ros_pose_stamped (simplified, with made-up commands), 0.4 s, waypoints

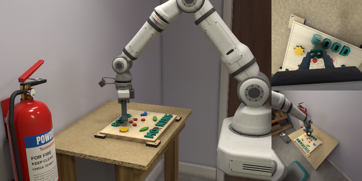R 571 7 64, 0 0 -100, 36 -93 0, 35. Base. Camera 92 1282 579, 30 -91 -29, -95 -31 -3
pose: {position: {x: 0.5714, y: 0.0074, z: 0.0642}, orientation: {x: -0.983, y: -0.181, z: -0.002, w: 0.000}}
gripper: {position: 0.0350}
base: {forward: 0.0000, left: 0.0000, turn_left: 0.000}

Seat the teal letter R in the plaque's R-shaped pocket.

pose: {position: {x: 0.4908, y: 0.0104, z: 0.0655}, orientation: {x: -0.882, y: -0.471, z: 0.000, w: 0.002}}
gripper: {position: 0.0000}
base: {forward: 0.0001, left: 0.0000, turn_left: 0.000}
